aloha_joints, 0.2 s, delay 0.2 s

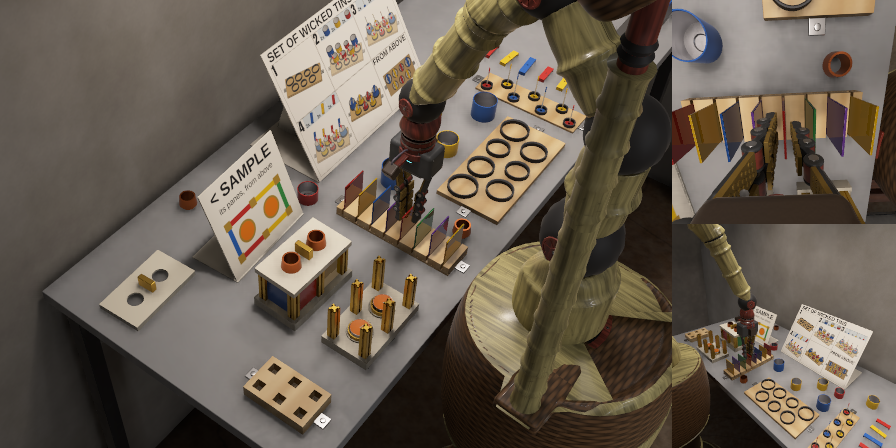R joints 10 -4 43 116 0 26 75, 398 -67 79, -1 0 -100, -100 -8 1, 16. Torso joints 258. Base. Camera -300 985 1398, 44 -52 -74, -75 -66 2
[0.182, -0.073, 0.743, 2.018, -0.001, 0.462, 1.306, 0.12, 0.258, 0.000, 0.000, 0.000]

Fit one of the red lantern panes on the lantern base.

[0.186, -0.077, 0.744, 2.021, 0.013, 0.457, 1.290, 0.00, 0.258, 0.000, 0.000, 0.000]
